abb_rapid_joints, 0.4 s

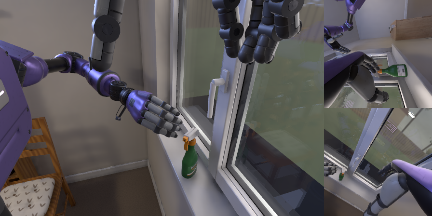R joints 144 42 -87 115 -74 97 -106, 523 -208 587, 0 0 -100, 100 0 0, 168, tips 26 -19 216, 37 182 218, 7 183 219, -22 184 213, -49 181 180. L joints 63 73 -81 134 -11 -3 24, 653 187 173, 83 -37 -42, 23 91 -34, 108, tips 26 -15 218, 37 -149 219, 7 -149 219, -22 -150 213, -48 -153 191. Torso joints 566. Camera 432 -453 636, 24 85 -48, 96 -27 -1
T_ROB_R: MoveAbsJ [143.9,42.2,-87.0,114.8,-74.1,97.2,-106.1], vmax, fine, tool0;
T_ROB_R: g_MoveTo 168.0;
T_ROB_R: Set_thumb [26.1,-18.5,216.2];
T_ROB_R: Set_index [36.9,182.3,218.3];
T_ROB_R: Set_middle [6.9,183.1,219.3];
T_ROB_R: Set_ring [-21.9,183.8,212.8];
T_ROB_R: Set_little [-49.1,180.7,180.0];
T_ROB_L: MoveAbsJ [63.0,73.1,-80.7,133.9,-10.7,-3.3,24.4], vmax, fine, tool0;
T_ROB_L: g_MoveTo 108.0;
T_ROB_L: Set_thumb [26.2,-14.8,217.6];
T_ROB_L: Set_index [36.6,-149.0,219.4];
T_ROB_L: Set_middle [7.2,-149.0,219.2];
T_ROB_L: Set_ring [-21.7,-150.4,212.7];
T_ROB_L: Set_little [-48.2,-153.3,191.1];
Set_torso [565.9];

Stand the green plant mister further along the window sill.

T_ROB_R: MoveAbsJ [143.9,42.2,-87.0,114.8,-74.1,97.3,-106.1], vmax, fine, tool0;
T_ROB_L: MoveAbsJ [56.4,70.4,-79.5,129.8,-23.9,7.1,18.6], vmax, fine, tool0;
T_ROB_L: Set_thumb [26.2,-14.6,217.6];
T_ROB_L: Set_index [36.5,-148.7,219.4];
T_ROB_L: Set_middle [7.2,-148.2,219.2];
T_ROB_L: Set_ring [-21.7,-150.6,212.7];
T_ROB_L: Set_little [-48.2,-153.2,191.1];
